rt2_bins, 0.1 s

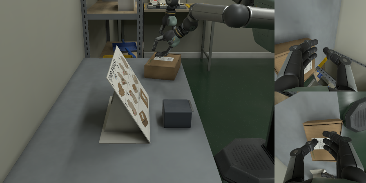R 610 -227 181, 8 -3 -100, -96 28 -9, 14, tips 0 -16 145, 23 15 146, 0 15 147, -23 15 146. L 695 15 174, 72 -21 -67, 64 -18 75, 16, tips 0 17 145, 23 -15 147, 0 -16 147, -23 -15 147. Base. Camera 817 1576 624, -1 -91 -40, -100 1 -1

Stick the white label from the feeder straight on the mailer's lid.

0 121 123 135 128 128 128 210 128 125 128 128 131 128 128 131 128 128 131 128 126 131 139 128 128 128 210 128 131 128 128 125 128 128 125 128 128 125 128 128 128 128
